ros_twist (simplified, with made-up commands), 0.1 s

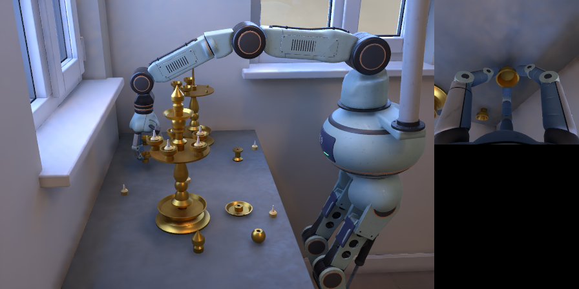R 695 2 52, 3 -1 -100, 100 1 3, 37, tips 0 -24 147, 23 14 146, -24 14 146. Base. Camera 525 1345 648, -5 -92 -39, -100 5 -1

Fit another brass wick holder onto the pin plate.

twist: {linear: {x: -0.097, y: -0.054, z: 0.183}, angular: {x: 0.00, y: -0.01, z: -0.07}}
gripper: {position: 0.022}
thumb: {thumb_x: 0.000, thumb_y: 0.000, thumb_z: 0.000}
index: {index_x: 0.000, index_y: 0.000, index_z: 0.000}
middle: {middle_x: 0.010, middle_y: -0.002, middle_z: -0.001}
cmd_vel: {linear: {x: 0.000, y: 0.000}, angular: {z: 0.00}}
